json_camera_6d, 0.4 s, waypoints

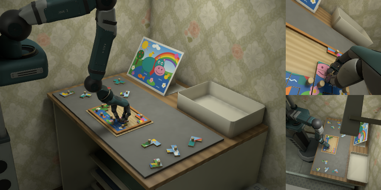R -103 109 1564, 1 87 50, 96 -14 22, 3, tips 15 37 125, 21 56 126, 4 55 125. Camera 850, 2 -89 -45
{"arm": {"position": [-0.103, 0.109, 1.564], "rotation": [-0.262, -0.478, 0.838, 0.965, -0.136, 0.224], "gripper": 0.003, "thumb": [0.015, 0.037, 0.125], "index": [0.021, 0.056, 0.126], "middle": [0.004, 0.055, 0.125]}}

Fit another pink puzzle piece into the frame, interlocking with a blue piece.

{"arm": {"position": [-0.103, 0.108, 1.564], "rotation": [-0.263, -0.477, 0.838, 0.965, -0.150, 0.217], "gripper": 0.011, "thumb": [0.015, 0.032, 0.125], "index": [0.022, 0.061, 0.126], "middle": [0.004, 0.060, 0.126]}}
